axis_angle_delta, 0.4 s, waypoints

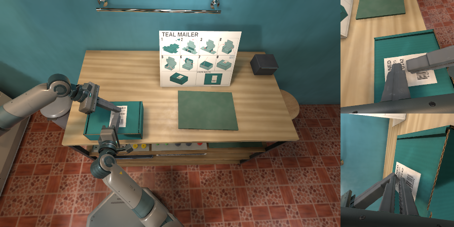R 545 -23 105, 93 -1 -36, -36 0 -93, 9. L 582 -21 102, 0 -65 -76, -100 0 0, 0. Base. Camera 187 -226 830, 45 -6 -89, -4 -100 4

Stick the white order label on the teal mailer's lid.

right position: -3.8 0.1 -0.6; rotation: -0.10 0.98 0.16 0.7; gripper: 1.0
left position: 1.6 0.0 -0.4; rotation: 0.97 -0.13 0.22 0.5; gripper: 0.0
base: 0.0 0.0 0.0
